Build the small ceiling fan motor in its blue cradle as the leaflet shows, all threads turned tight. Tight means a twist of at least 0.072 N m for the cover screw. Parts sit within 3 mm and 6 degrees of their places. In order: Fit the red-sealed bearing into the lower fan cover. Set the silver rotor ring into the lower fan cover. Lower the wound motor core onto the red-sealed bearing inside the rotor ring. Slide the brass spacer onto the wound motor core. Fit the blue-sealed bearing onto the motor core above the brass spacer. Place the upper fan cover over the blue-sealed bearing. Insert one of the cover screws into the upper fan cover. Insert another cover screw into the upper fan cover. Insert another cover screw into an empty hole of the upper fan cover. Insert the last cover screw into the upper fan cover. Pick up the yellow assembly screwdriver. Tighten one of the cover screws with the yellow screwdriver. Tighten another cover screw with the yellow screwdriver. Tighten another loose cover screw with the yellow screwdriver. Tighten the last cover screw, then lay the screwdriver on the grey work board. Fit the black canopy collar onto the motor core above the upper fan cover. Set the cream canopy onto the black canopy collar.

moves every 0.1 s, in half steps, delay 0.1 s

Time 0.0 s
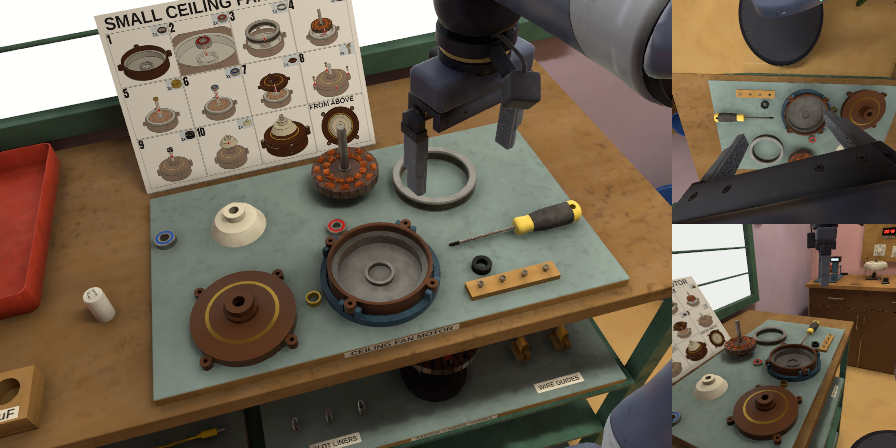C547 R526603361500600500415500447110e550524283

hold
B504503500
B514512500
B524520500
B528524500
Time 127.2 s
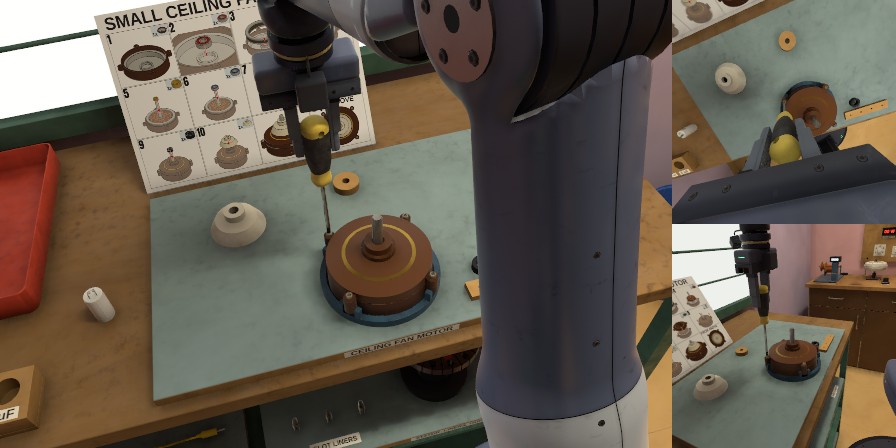C547 R486613383500600500598500519033e523530311

hold
R502502499500550500500
R503502501501600502500
R504502500499618503500
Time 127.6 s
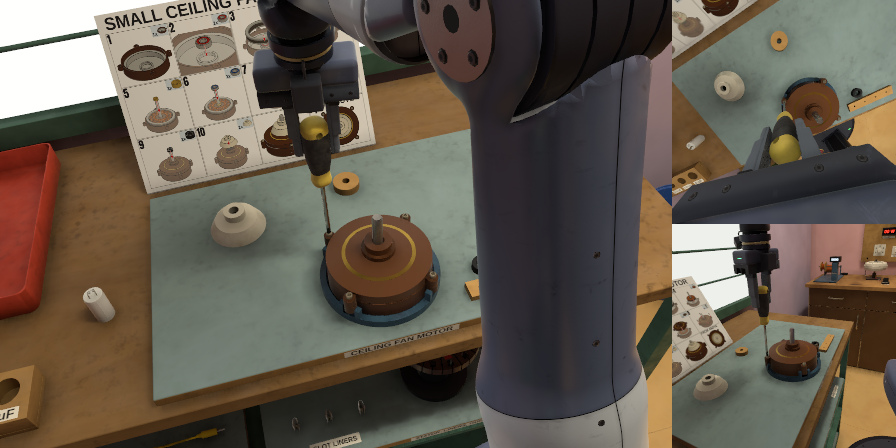C547 R486613383500600500599500484033e523530311

R503502498499620503500
R501502497500620500500
R501502497500620500500
R502502499499618503500
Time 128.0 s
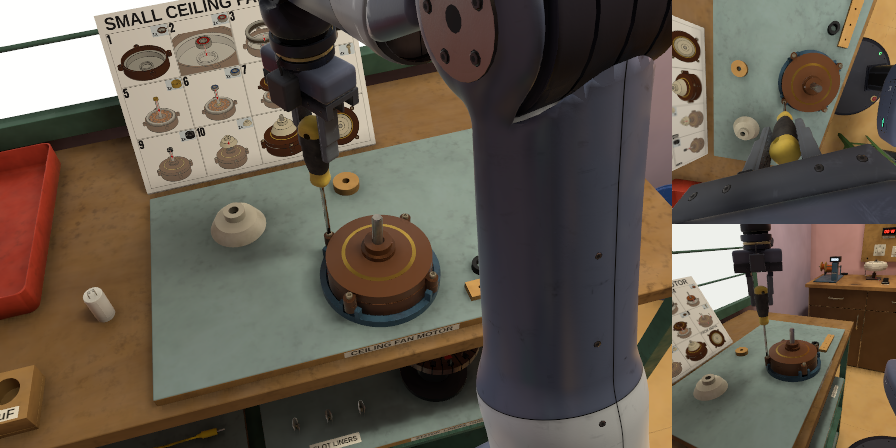C547 R486613383501600500550500413033e523530311

R503502498499620503500
R501502497501620502500
R500502496501620502500
R501502497501620502500
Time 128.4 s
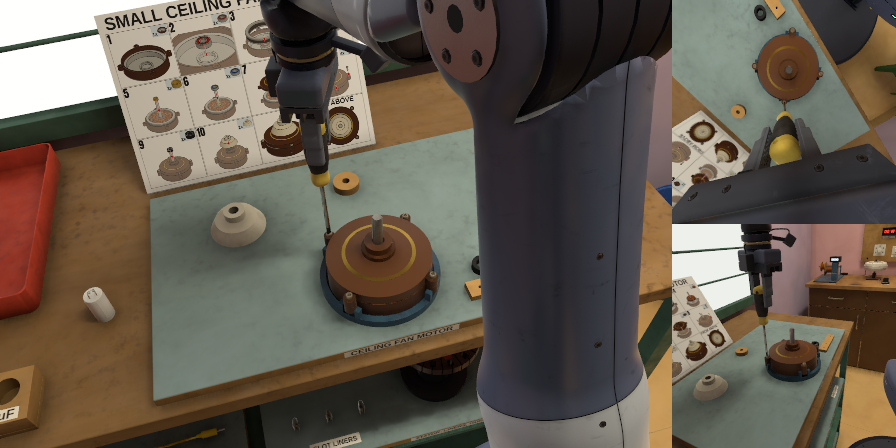C547 R486613382500600500475500403033e523530310

R499502498501620502500
R499502498501620502500
R499502498501618502500
R497502499501620502500
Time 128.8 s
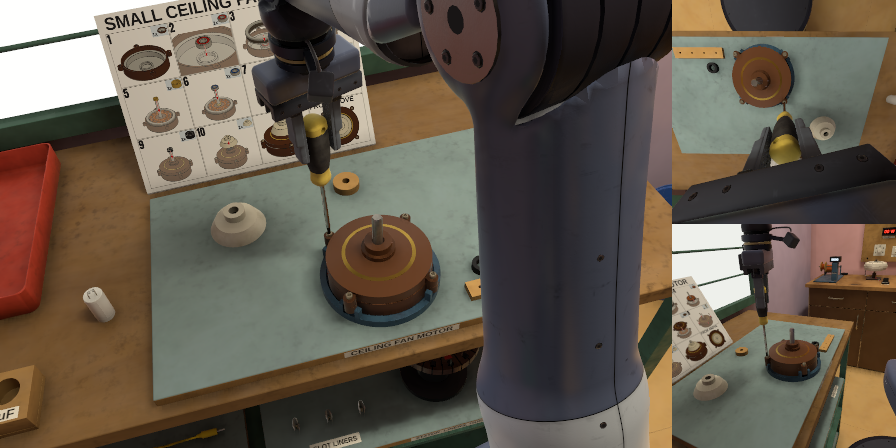C547 R486613382500600500405500468033e523530310

R498502501501620502500
R498502501501620502500
R500502500501620502500
R498502501501618502500
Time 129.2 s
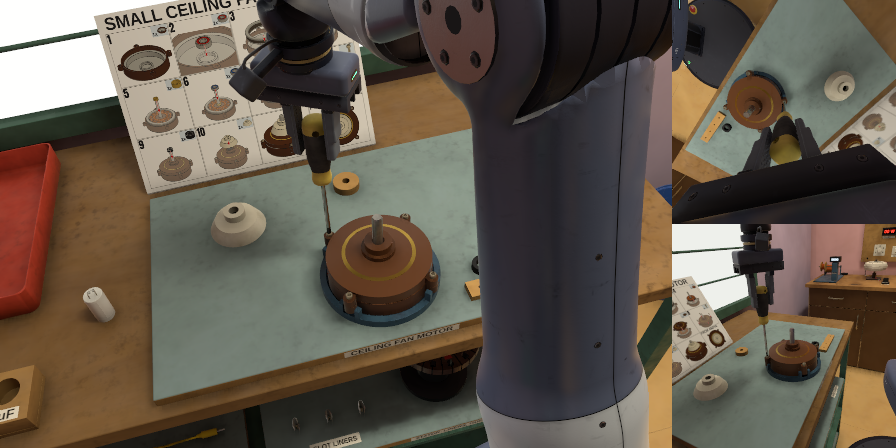C547 R486613382500600500410501545033e523530310

R498502501501618502500
R499502503501622502500
R501500502501612502500
R501494502501570502500
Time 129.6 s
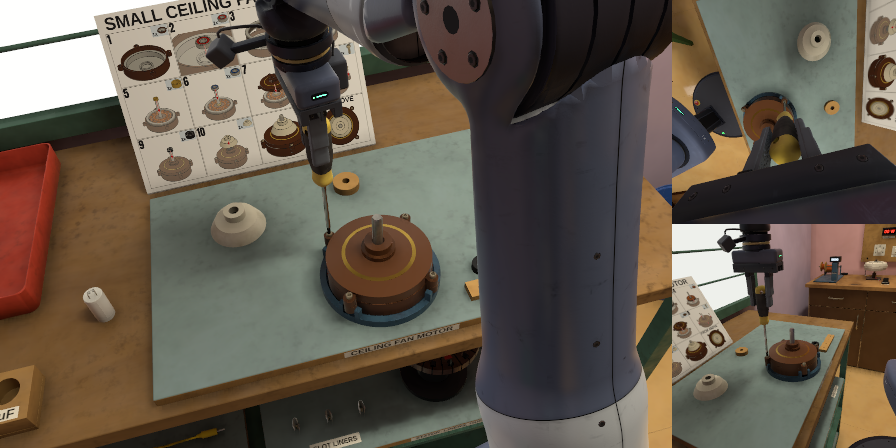C547 R485613382500600500477500597033e523530310

R502488499501518502500
R502488499502456499500
R502494496502406499500
R501498497500386500500
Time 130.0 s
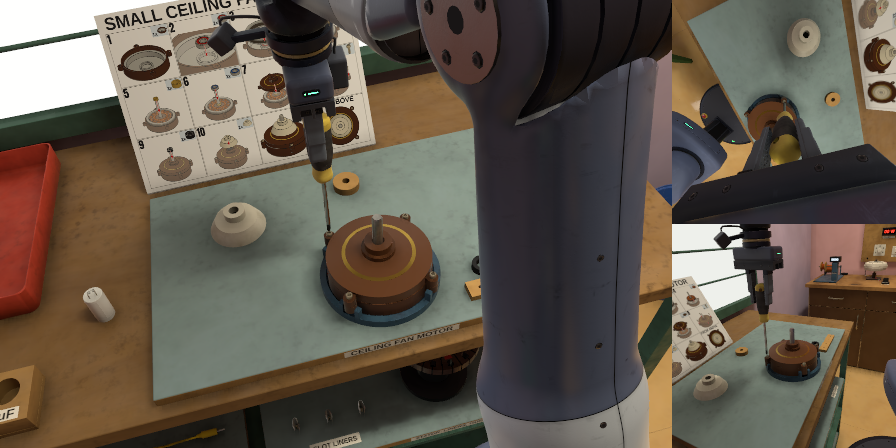C547 R485612382500600501463499593033e523530310

R503498498500382500500
R503500498499382498500
R503500498499382498500
R503500498499382498500
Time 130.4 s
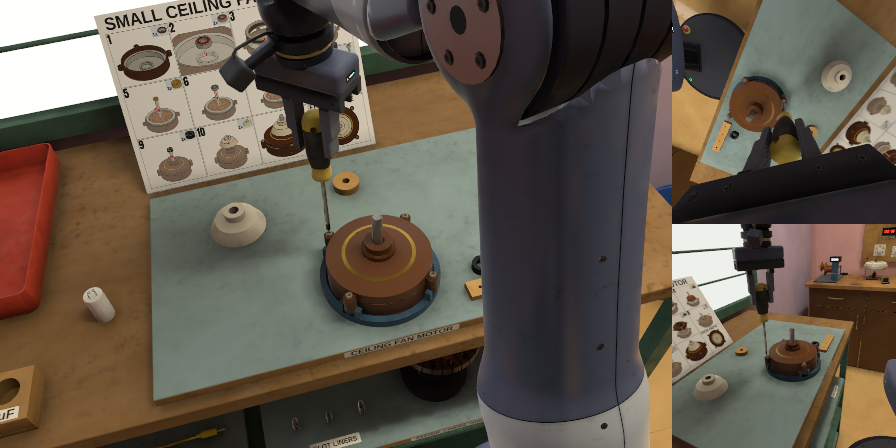C547 R486612382500600500405500531033e523530310

R504498500500380500500
R503498501500384500500
R503498501500384500500
R503500501500382500500
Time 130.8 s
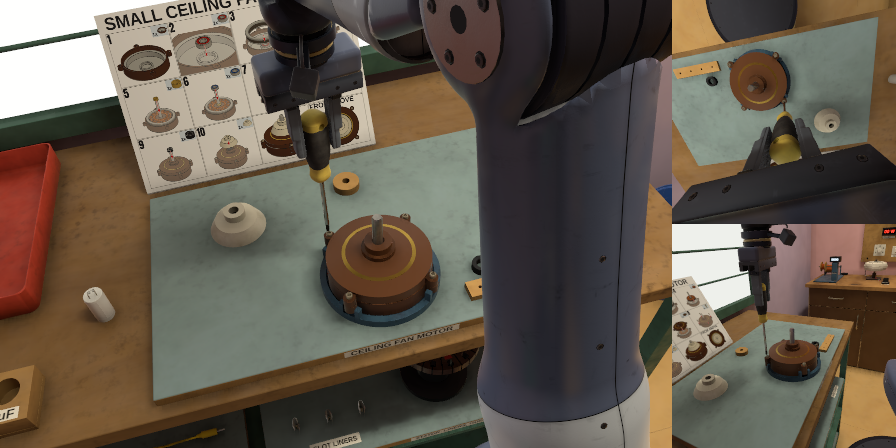C547 R486612382500600500416500445033e523530310

R503500501502382499500
R503500501502384499500
R501498502500382500500
R501498502500382500500
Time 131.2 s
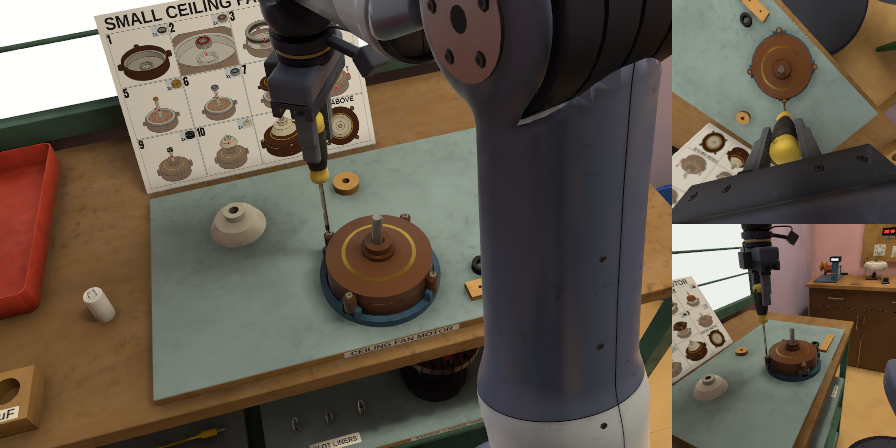C547 R486612382500600500490500401033e523530310

R501498502500382500500
R501498502502384499500
R501498502502382499500
R500498500500382500500
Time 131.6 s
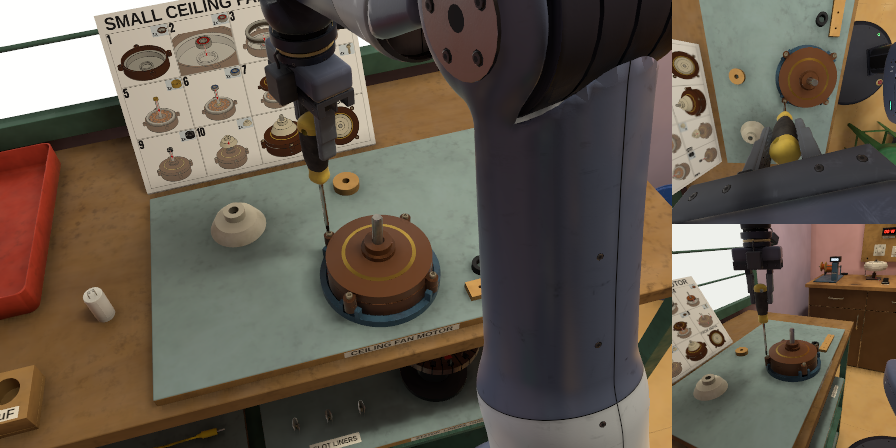C547 R486612383500600500571500429033e523530310

R500498500500382500500
R498500501500382500500
R497500499502390499500
R499504498502432499500
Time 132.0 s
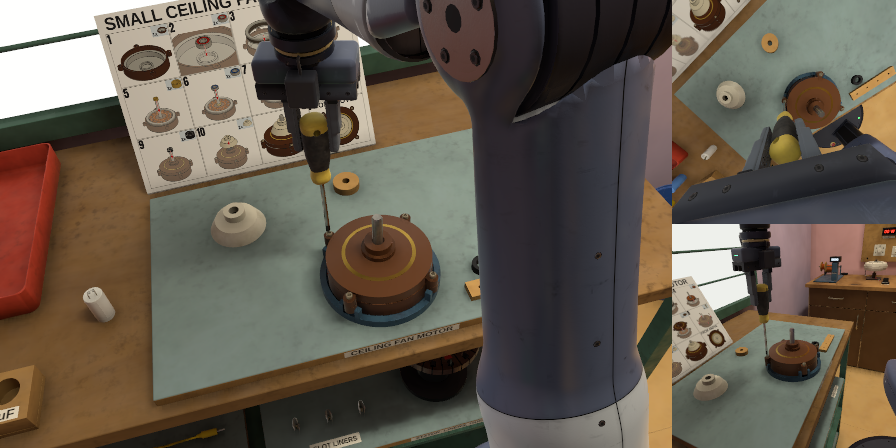C547 R486612383500600500600500508033e523530311

R502506499
R502506499498496501500
R502504499
hold
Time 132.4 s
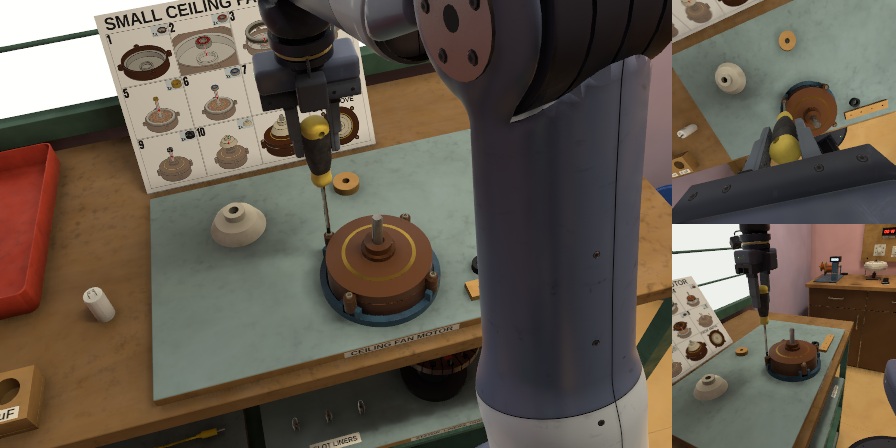C547 R486613383500600500598500519033e523530311

hold
R502502499500550500500
R502502499500600500500
R502502499501618502500
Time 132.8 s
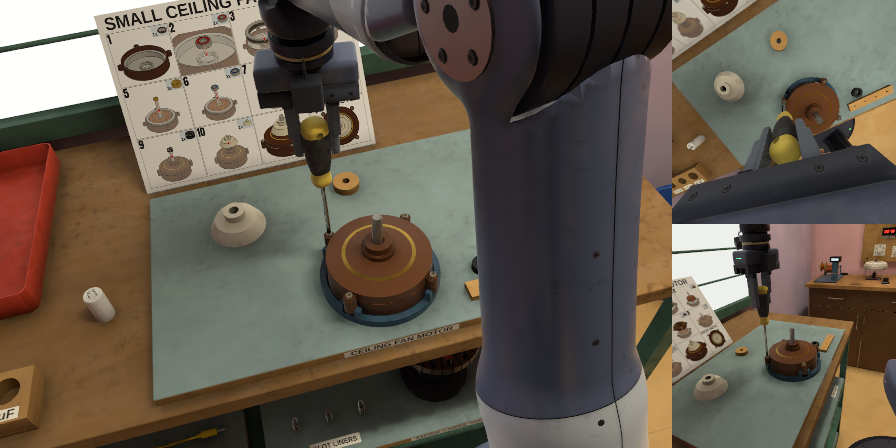C547 R486613383500600500599500483033e523530311

R503502498501618502500
R503502498499618503500
R502502499499620503500
R502502499501618502500
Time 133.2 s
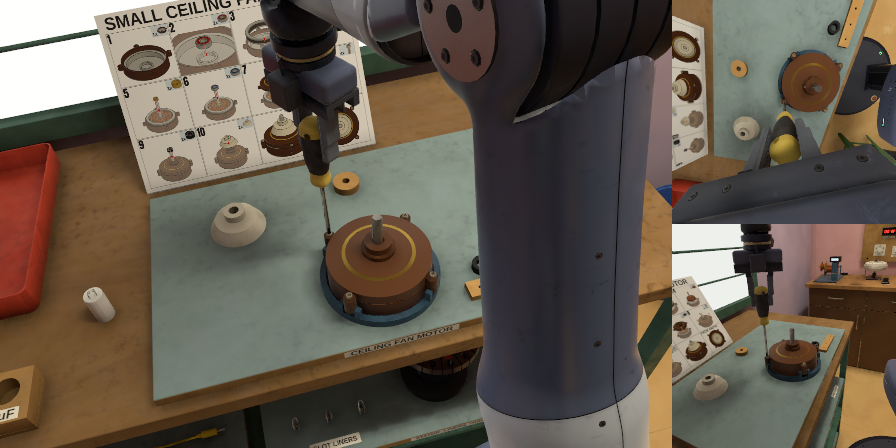C547 R487613383500600500550500413033e523530311

R501502497501620502500
R501502497501620502500
R501502497501620502500
R499502498501620502500
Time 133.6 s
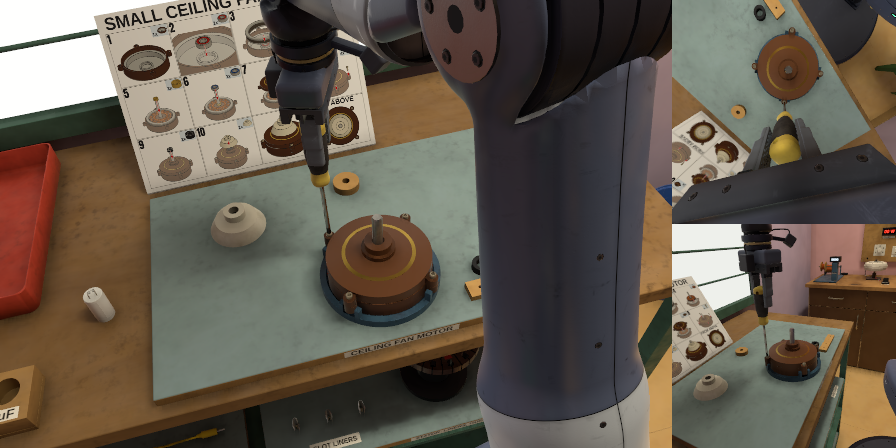C547 R487613382500600500464500407033e523530310

R499502498501620502500
R499502498501618502500
R499502498501618502500
R498502501501620502500
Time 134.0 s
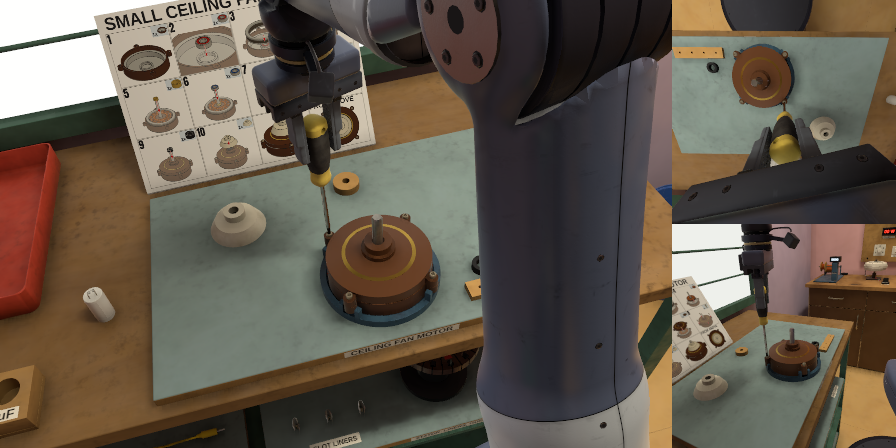C547 R486613382500600500405500468033e523530310

R498502501501622502500
R498502501501618502500
R498502501501618502500
R498502501501620502500
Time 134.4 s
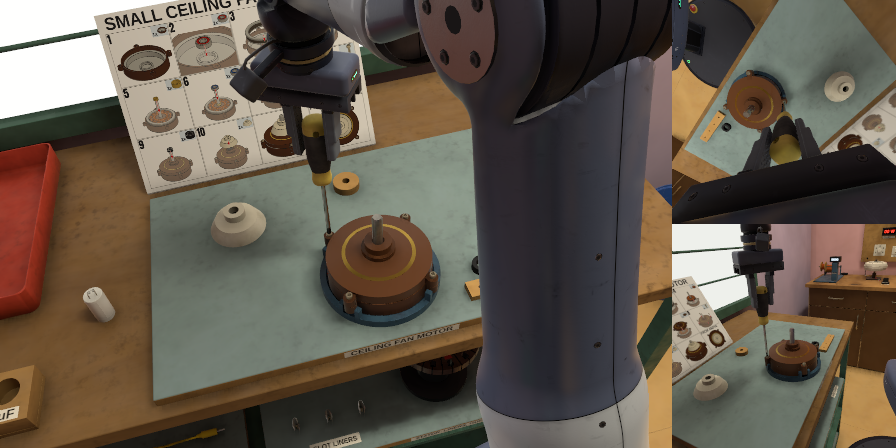C547 R486613382500600499416501554033e523530310

R498502501501620502500
R500502500501620502500
R501500502501612502500
R501494502501570502500
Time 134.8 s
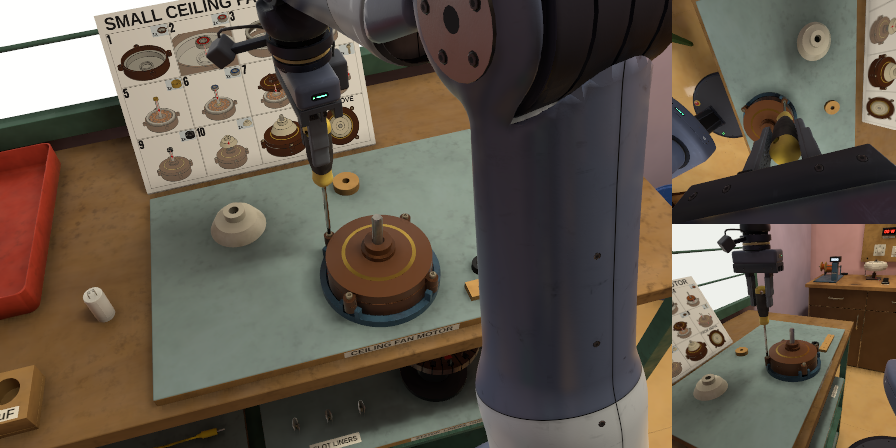C547 R485613382500600500486500599033e523530310

R500488500500518500500
R502488499502456499500
R501494497502406499500
R502498496500386500500
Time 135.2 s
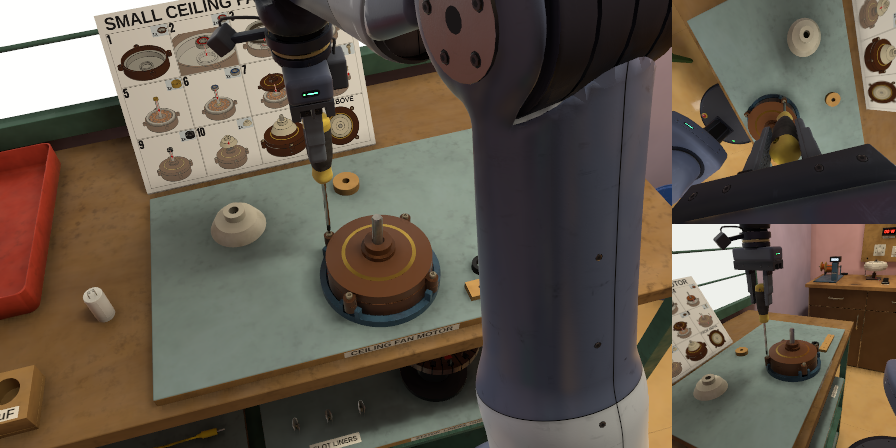C547 R485612382500600501462500593033e523530310

R503498498500384500500
R504498500500382500500
R503500498499382498500
R503500498499384498500
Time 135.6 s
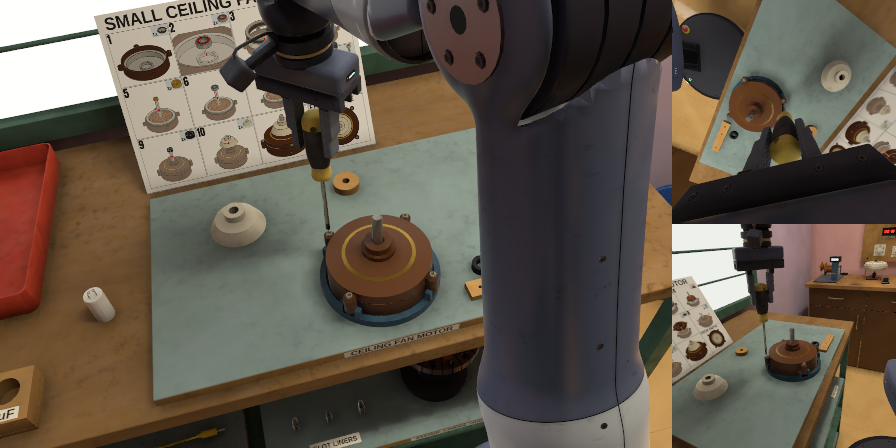C547 R486612382500600500405500530033e523530310

R502500499500382500500
R503498501500382500500
R504498500500382500500
R504500500502384499500
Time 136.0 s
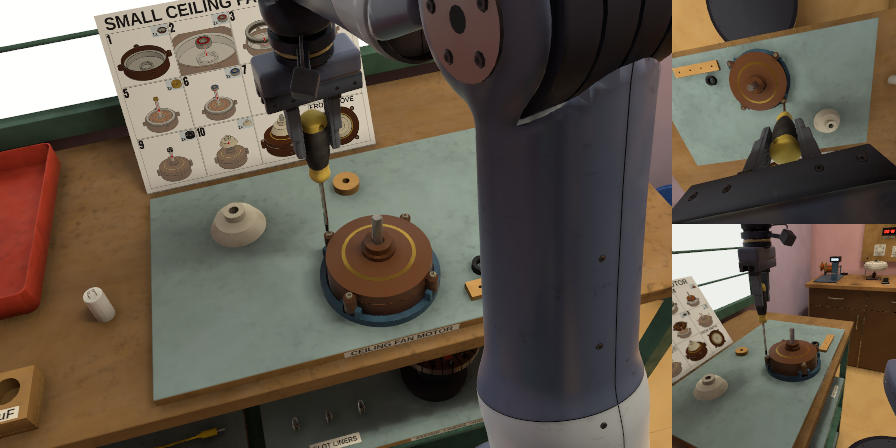C547 R486612382500600500417500445033e524530310

R503500501502382499500
R501498502499380498500
R502498503499384498500
R501498502500382500500
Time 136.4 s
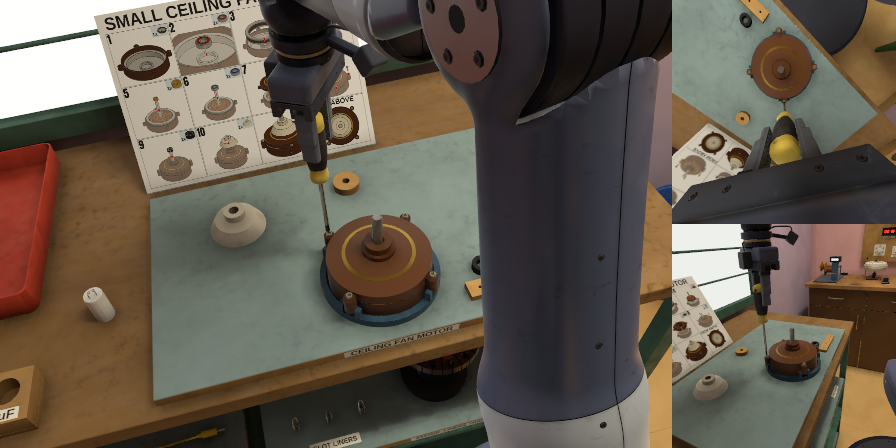C547 R486612382500600500489500401033e523530310

R501498502501380502500
R501498502502382499500
R501498502502384499500
R498498501500382500500
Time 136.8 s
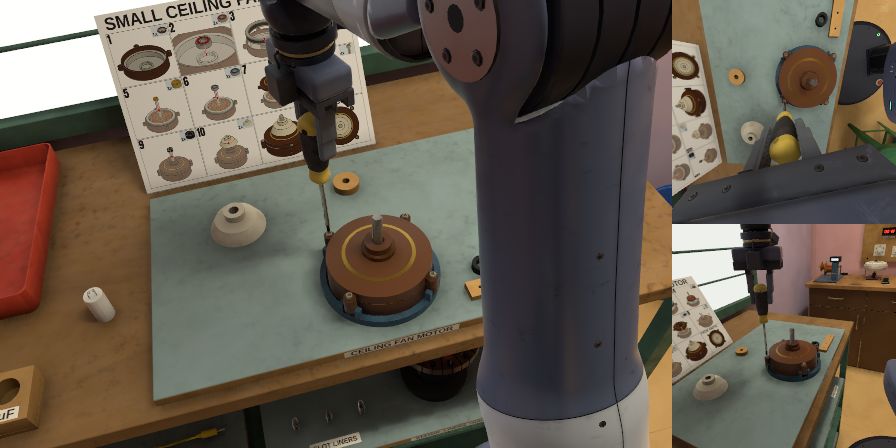C547 R486612383500600500571500429033e523530310

R500500500500382500500
R499500498500382500500
R499500498500392500500
R499502498500432500500
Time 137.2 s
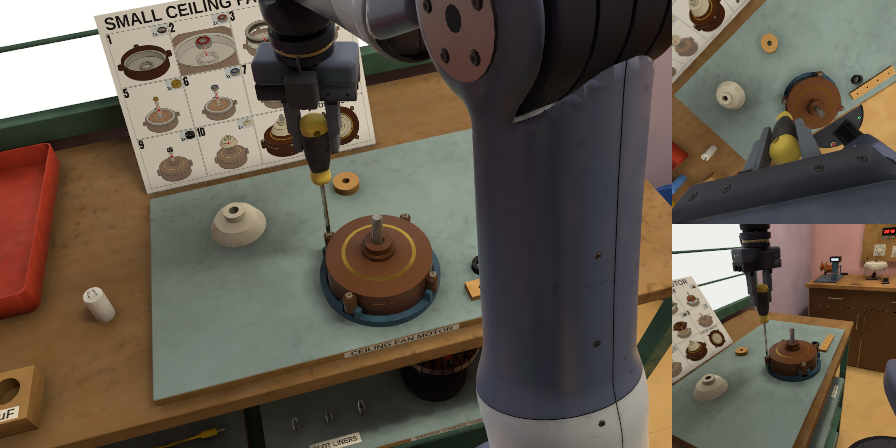C547 R486612383500600500600500508033e523530311

R500506500500476500500
R502506499
R502506499
hold
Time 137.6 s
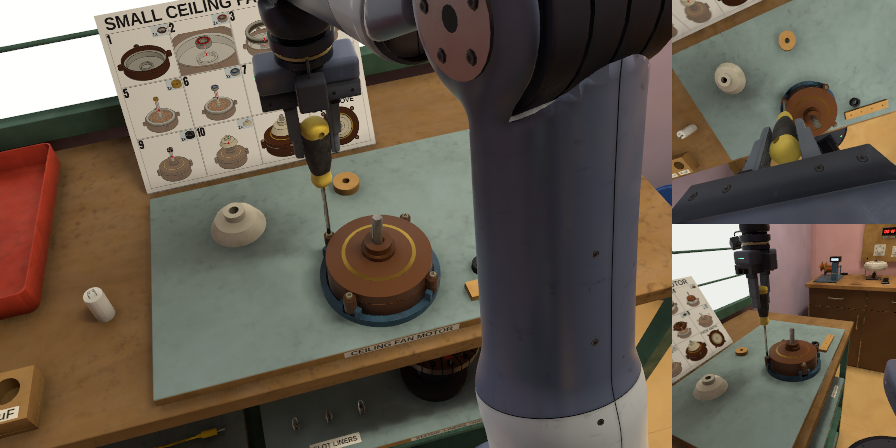C547 R486613383500600500598500519033e523530311

hold
R502502499501548502500
R503502501501598502500
R503502501499616503500
R502502499499618503500
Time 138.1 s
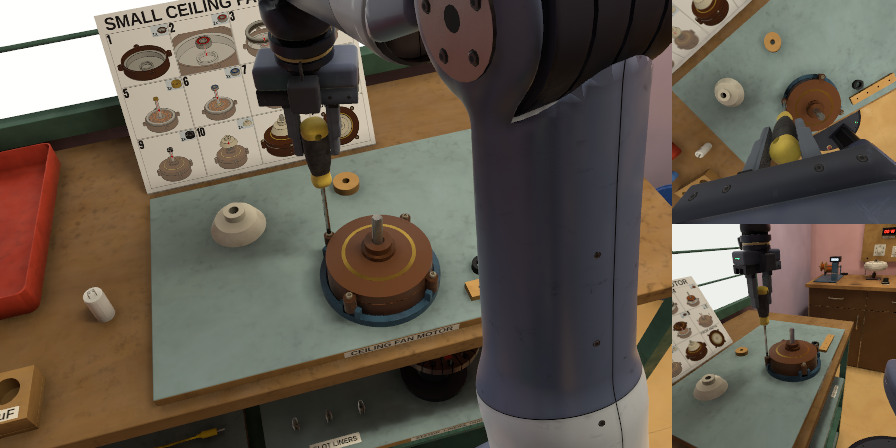C547 R486613383500600500596500473033e523530311

R502502499501622502500
R501502497501620502500
R501502497501620502500
R501502497499620503500
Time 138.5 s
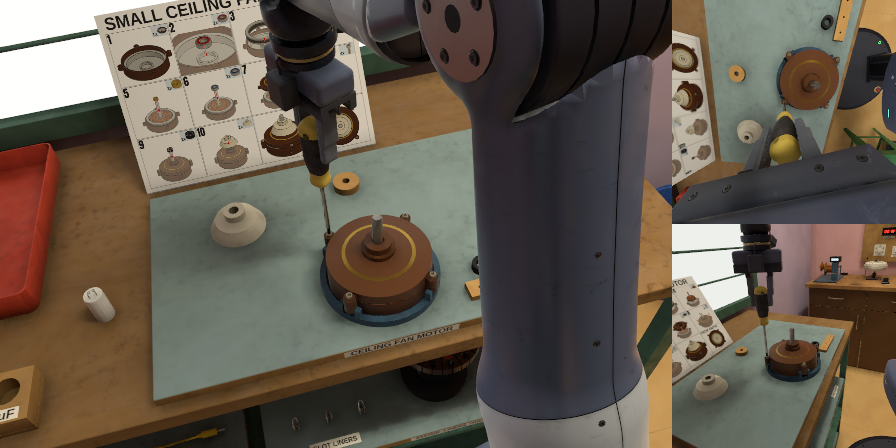C547 R486613383501600500540500408033e523530310

R501502497499620503500
R501502497501620502500
R501502497501618502500
R499502498501618502500
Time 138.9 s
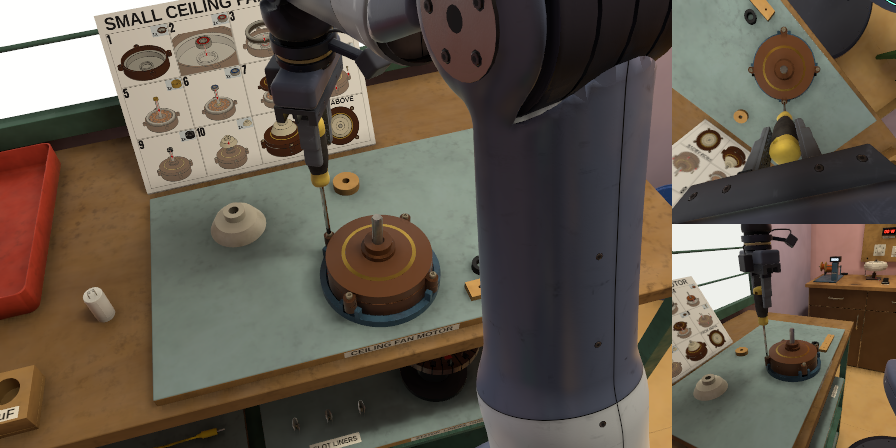C547 R486613382501600500454500411033e523530310

R499502498501620502500
R499502498501622502500
R500502500501620502500
R498502501501620502500
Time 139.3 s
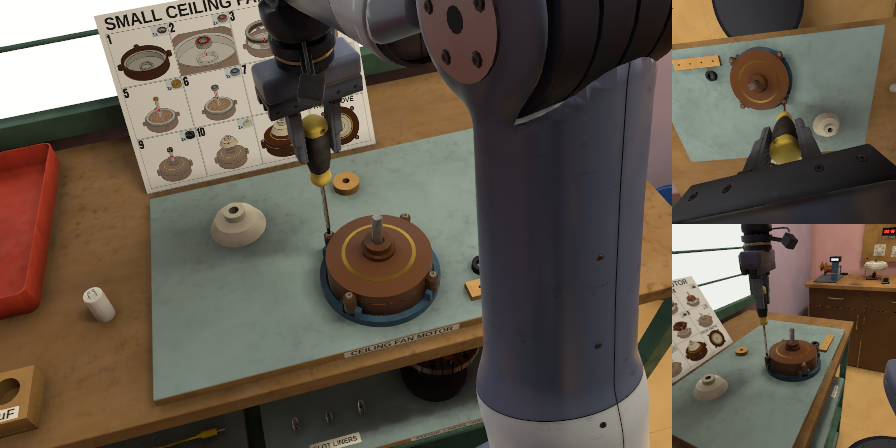C547 R486613382500600500402500480033e523530310

R498502501501620502500
R498502501501620502500
R498502501501620502500
R498502501501620502500
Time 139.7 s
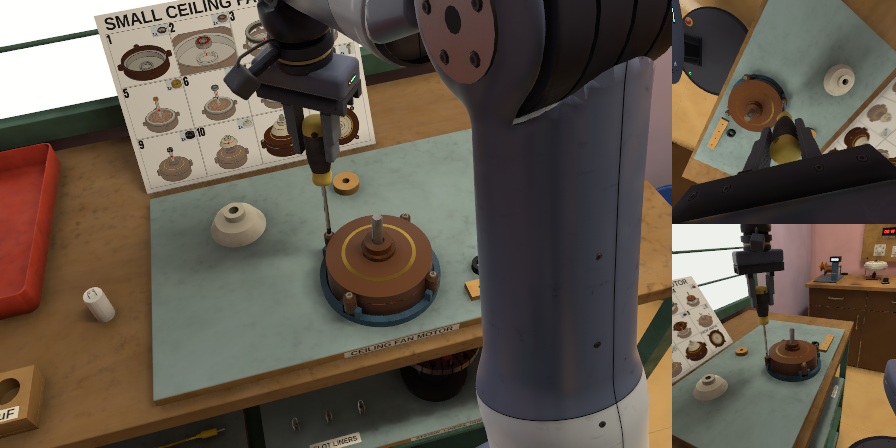C547 R486613382500600500422500563033e523530310

R499502503501620502500
R501500502501612502500
R501494502501570502500
R500488500500518500500
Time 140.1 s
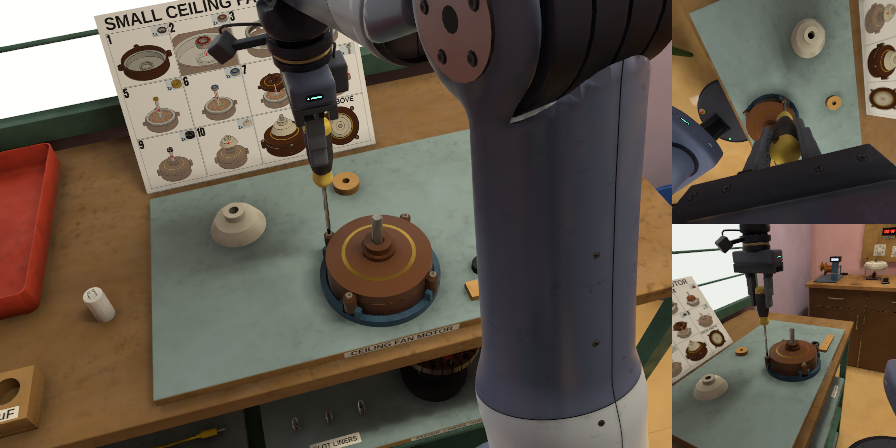C547 R485613382500600500493500600033e523530311

R502488499502456499500
R502494496502406499500
R502498496500386500500
R503500498500384500500
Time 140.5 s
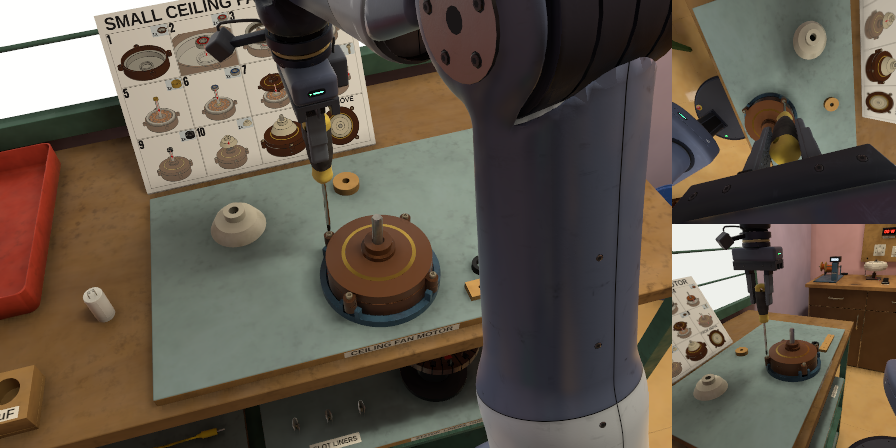C547 R485612382500600500453500588033e523530310

R503500498500382500500
R503498498499382498500
R504498500499382498500
R503500501500380500500
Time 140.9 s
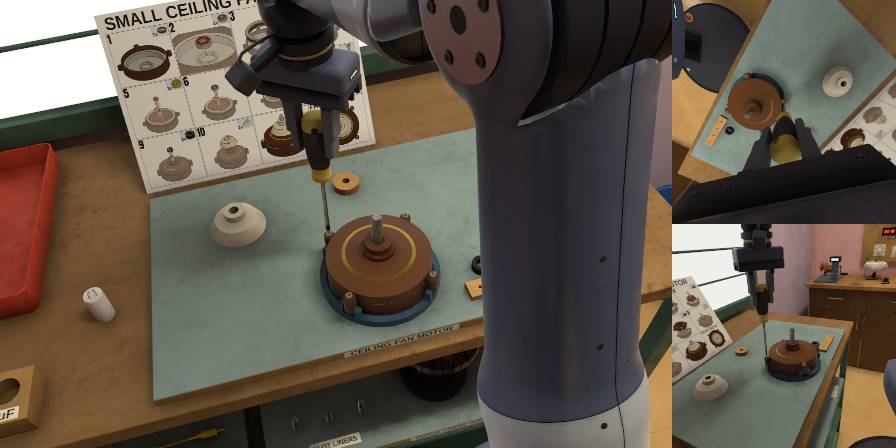C547 R486612382500600500402500520033e523530310

R503500501500382500500
R504498500502384499500
R503498501502382499500
R503498501499382498500
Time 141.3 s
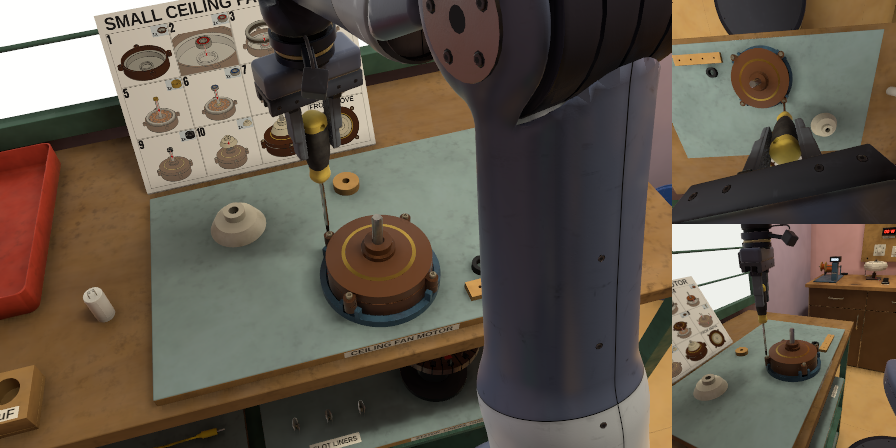C547 R486612382500600500416500445033e524530310

R503500501499384498500
R501500502500382500500
R501498502500382500500
R501498502500382500500
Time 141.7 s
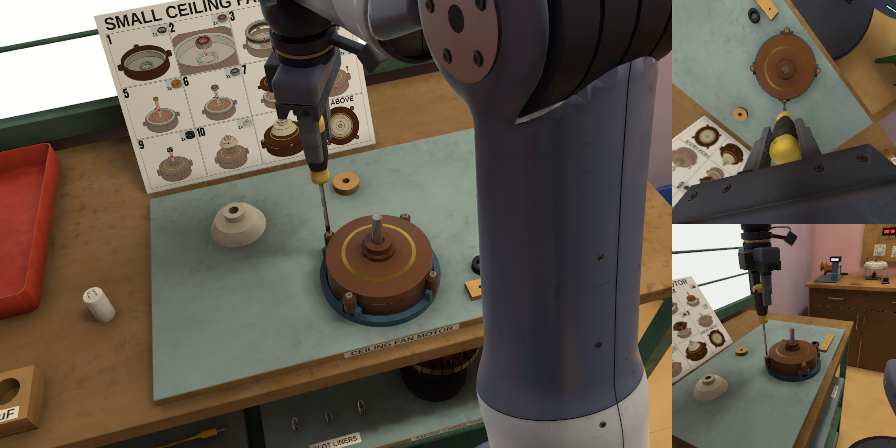C547 R486612382500600500501500400033e523530310

R501498502500380500500
R500498500502382499500
R498498501502382499500
R498498501500382500500
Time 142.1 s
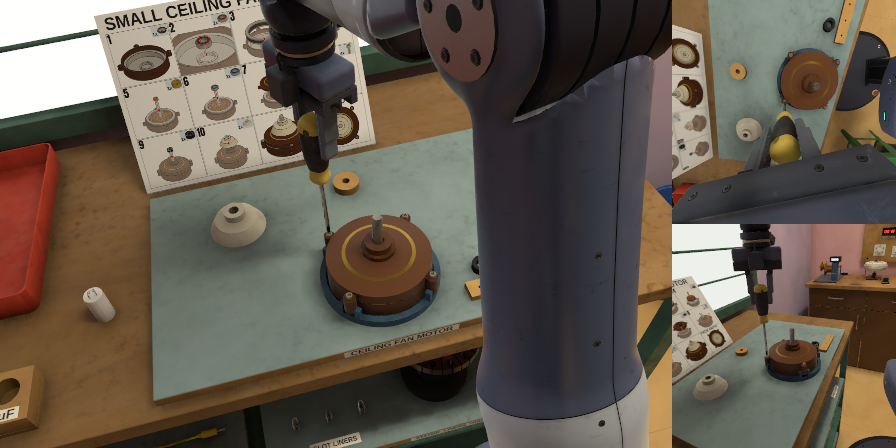C547 R486612383500600500578500437033e523530310

R500500500500382500500
R499500498500388500500
R499502498500432500500
R500506500500476500500
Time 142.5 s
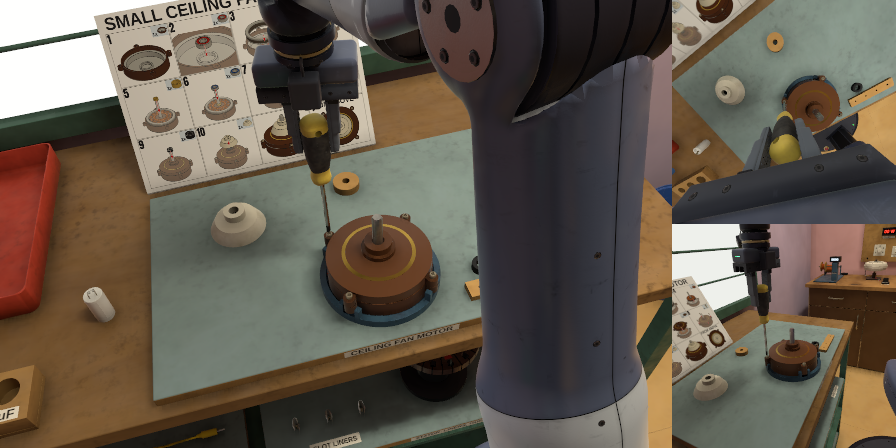C547 R486612383500600500600500508033e523530311

R502508499500496500500
R502506499
hold
hold
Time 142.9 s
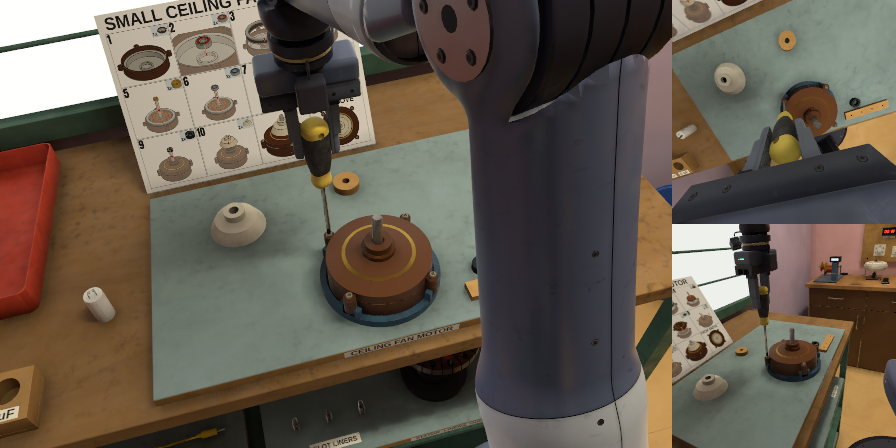C547 R486613383500600500598500519033e523530311

R502502499501548502500
R504502500501596502500
R504502500499614503500
R502502499499618503500
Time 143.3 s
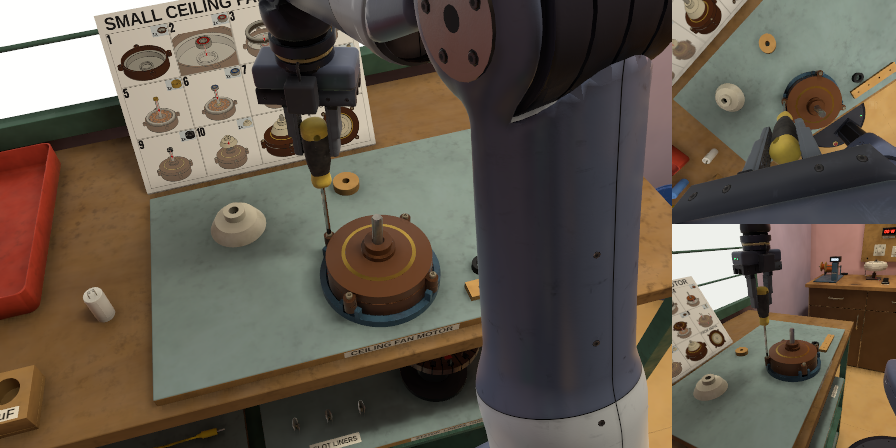C547 R486614383500600500593500464033e523530311

R502502499500616500500
R501502497501616502500
R502502496501616502500
R501502497501618502500
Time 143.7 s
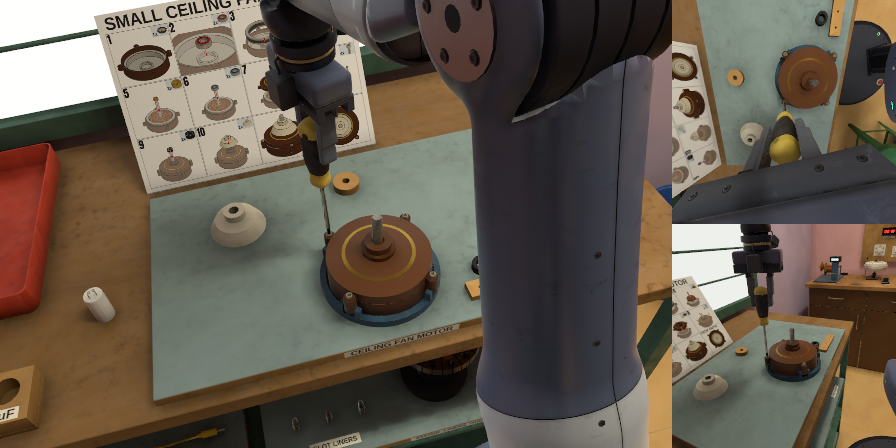C547 R486614383500600500543500410033e523530311

R502502499499616503500
R502502499499618503500
R499502498501616502500
R499502498501610502500
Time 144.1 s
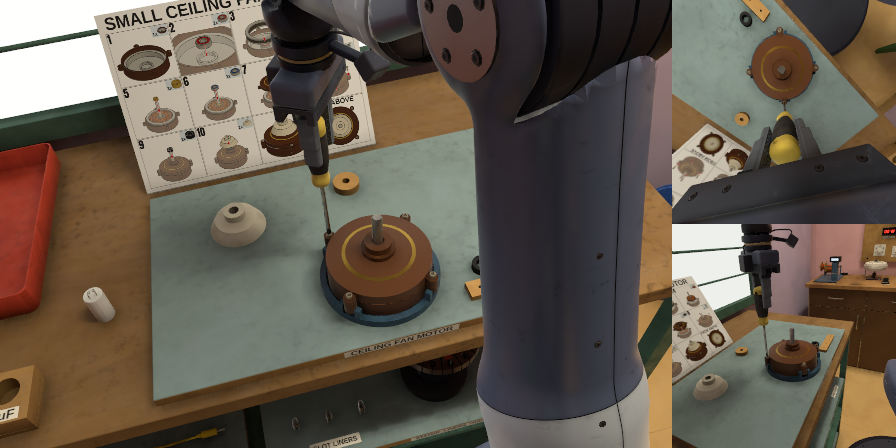C547 R487614382500600500449500414033e523530310

R499502498501570502500
R500502500
hold
hold
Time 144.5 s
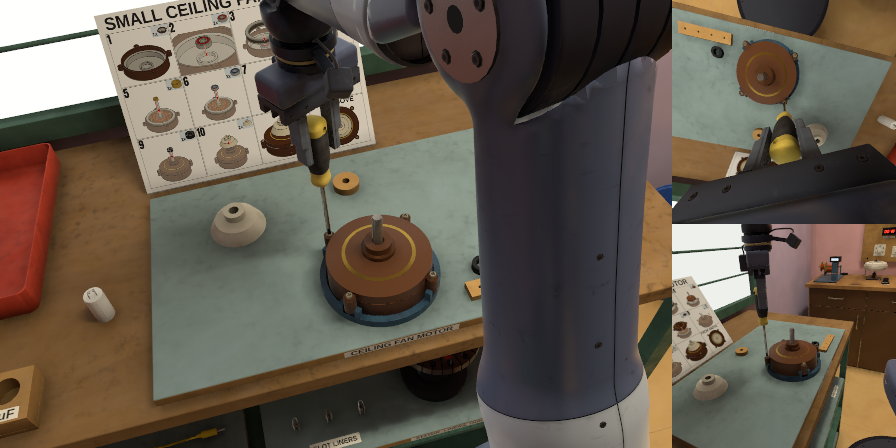C547 R486614382500600500426500432033e523530310

R500502500501496502500
R500498500501490502500
R502484499501486502500
R503470493501480502500
R507470480500450500500
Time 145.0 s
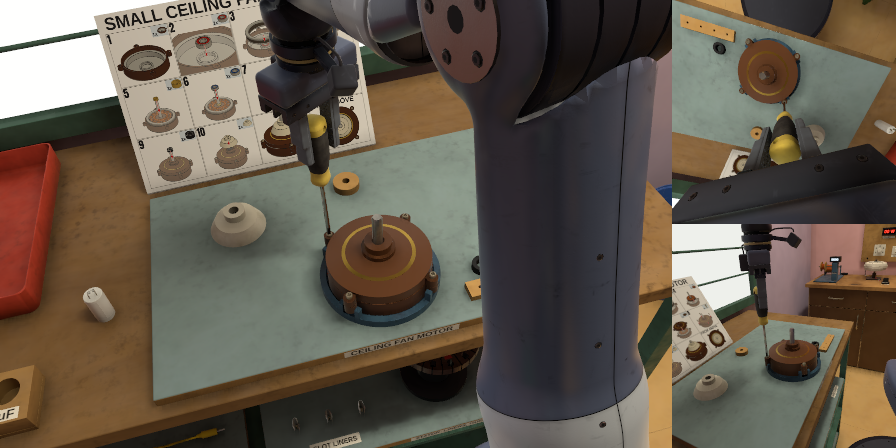C547 R486611382500600500433500426033e524529309

R509480469500418500500
R511488463500400500500
R511494463500398500500
R511498463501396497500
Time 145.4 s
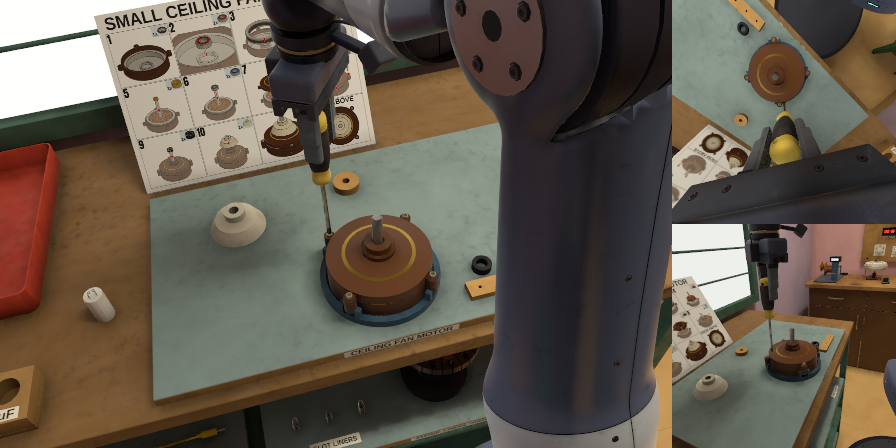C547 R488608375499600500488500401033e527527302

R511500463501396497500
R511500463500394500500
R511498463500396500500
R510498462500396500500
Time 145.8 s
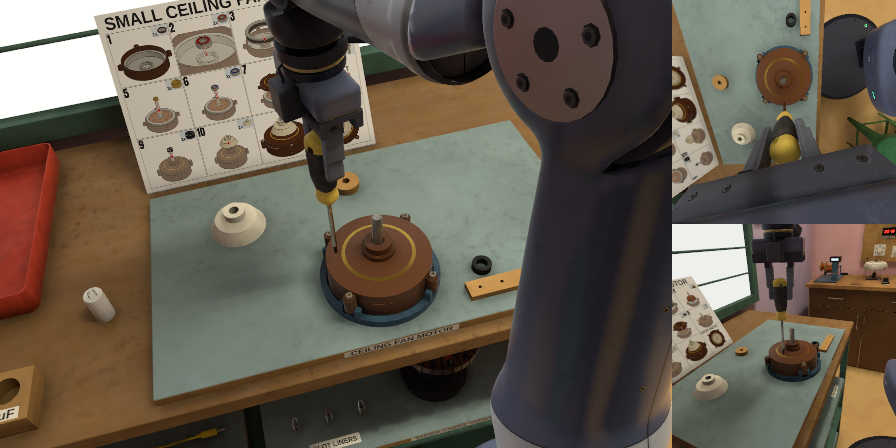C547 R490608367500600500561500421033e530525295

R508500463499396498500
R509500464499396498500
R509500464500400500500
R508506470500416500500
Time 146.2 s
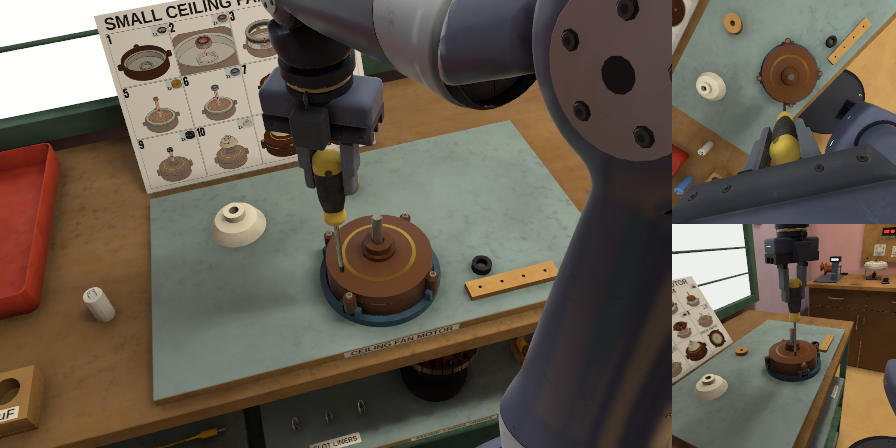C547 R492608359500600500599500487033e533524289

R506514478500436500500
R503512489500464500500
hold
R502498499
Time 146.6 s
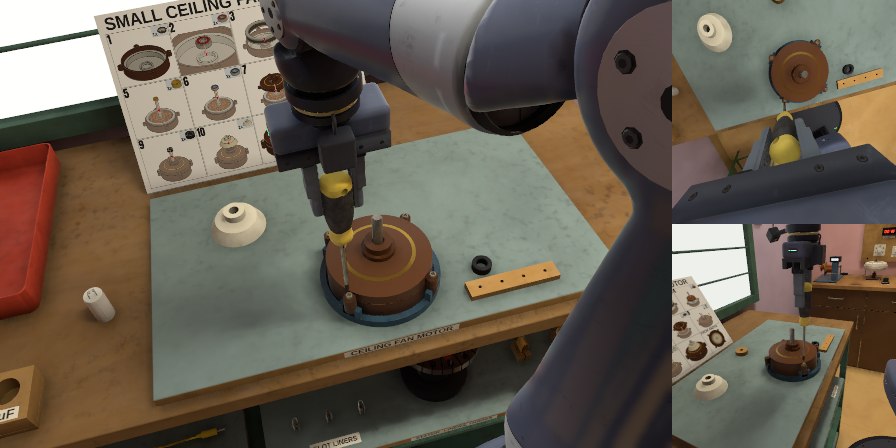C547 R493610355500600500597500526033e534524287

hold
hold
R502504499
R502508499
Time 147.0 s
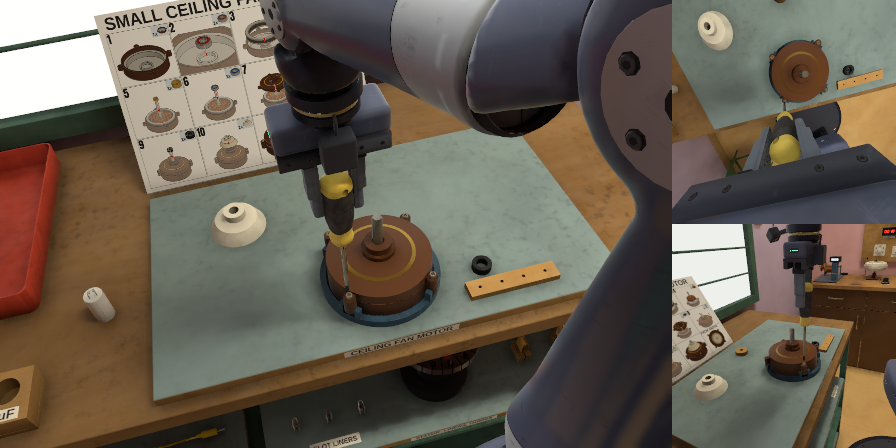C547 R493610355500600500597500526033e535524286

R502508499
R503508501
R503508501
R500508500
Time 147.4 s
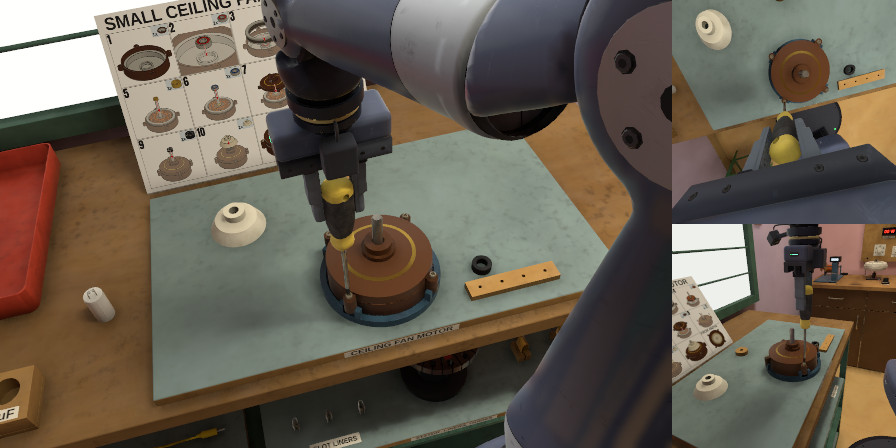C547 R493612355500600500597500526033e534524287

hold
hold
R502504499
hold
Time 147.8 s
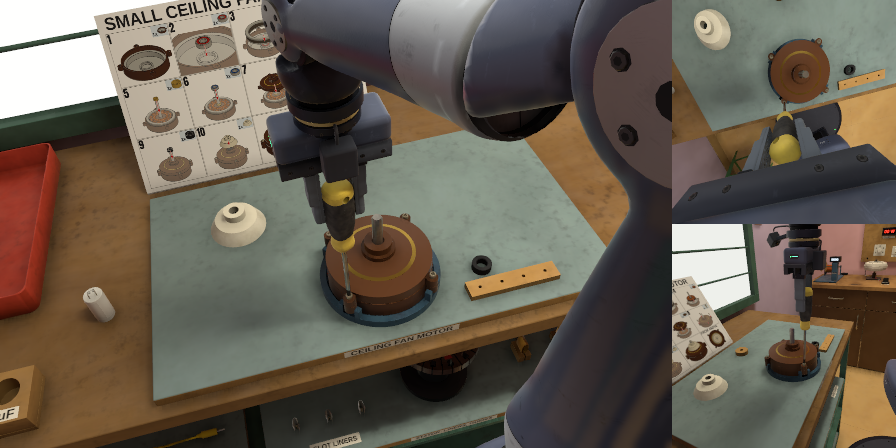C547 R493613355500600501597500526033e534524287

R502504499498508501500
R502504499498548501500
R503504501498592501500
R502502499498614501500
